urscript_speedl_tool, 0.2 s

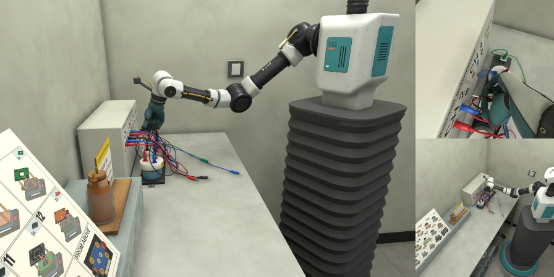R -261 372 1149, -36 78 -50, -5 52 85, 0, tips 16 36 107, 20 56 109, 6 45 62, -10 44 56, -22 42 50. Base. Camera 512, 0 33 95, 100 0 0

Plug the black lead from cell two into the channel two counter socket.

speedl(in_tool([0.000, 0.003, -0.006, 0.00, 0.00, 0.00]), a=5)
rq_move(255)
set_thumb([0.000, 0.000, 0.000])
set_index([0.000, 0.000, 0.000])
set_middle([0.000, 0.000, 0.000])
set_ring([0.000, 0.000, 0.000])
set_little([0.000, 0.000, 0.000])
set_base([0.000, 0.000, 0.00])
